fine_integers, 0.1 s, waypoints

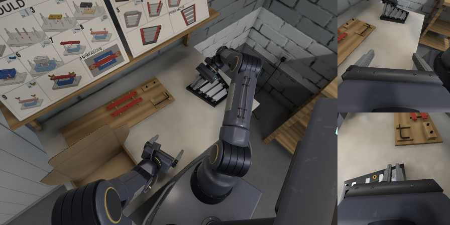R 375 -537 858, 24 78 -58, 96 -29 0, 11. L 279 -157 949, 4 -84 -54, -100 -6 1, 110. Base. Camera 138 99 1755, 25 -41 -88, -82 -58 4
37549,-53661,85776,-19183,-14286,-9947,1085,27874,-15668,94906,16713,-15719,9059,11000,0,0,0

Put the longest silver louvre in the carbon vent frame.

37561,-53600,85806,-19182,-14271,-9987,992,27906,-15646,94897,16746,-15606,9136,11000,0,0,-1
